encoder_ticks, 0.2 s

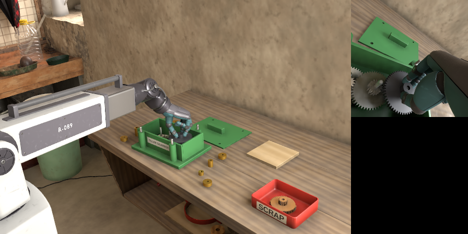R joints -4 83 107 -25 -51 42, 740 6 85, 2 -1 -100, 89 -46 3, 13, tips 13 33 121, 23 60 122, 5 61 123, -8 29 64, -17 31 56. Torso joints 659. Base. Camera -258 -791 743, 70 57 -42, 60 -79 -7
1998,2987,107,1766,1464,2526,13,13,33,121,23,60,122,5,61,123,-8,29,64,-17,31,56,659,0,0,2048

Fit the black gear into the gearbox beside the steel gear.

1998,2982,107,1765,1470,2529,0,16,55,112,21,51,120,5,49,117,-8,29,63,-16,31,57,659,0,0,2048
